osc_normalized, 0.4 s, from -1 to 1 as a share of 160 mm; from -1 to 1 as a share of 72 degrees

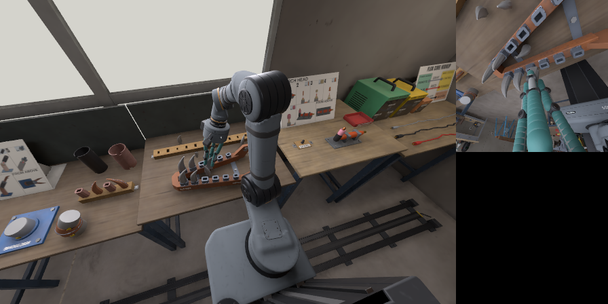R 446 117 163, -13 28 -95, 11 -95 -30, 22. Base. Camera 14 148 729, 63 -17 -76, -27 -96 0

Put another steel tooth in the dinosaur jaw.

[-0.149, 0.175, -0.177, 0.042, -0.022, 0.117, 1.00, 0.000, 0.000, 0.000]
